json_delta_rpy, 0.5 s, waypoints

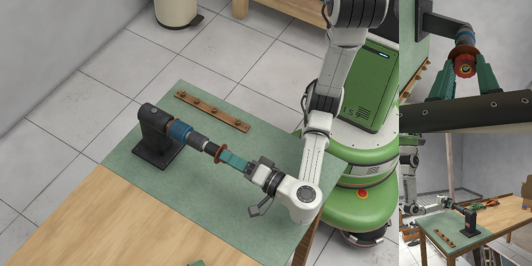R 615 -143 150, 0 -100 0, 44 0 90, 35. Base. Camera 1232 259 1256, -47 -37 -80, -58 82 -4

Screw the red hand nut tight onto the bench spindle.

{"arm": {"position": {"x": -0.5, "y": -1.3, "z": -0.3}, "rotation": {"roll": -0.1, "pitch": -1.1, "yaw": 0.0}, "grip": 0.53}}
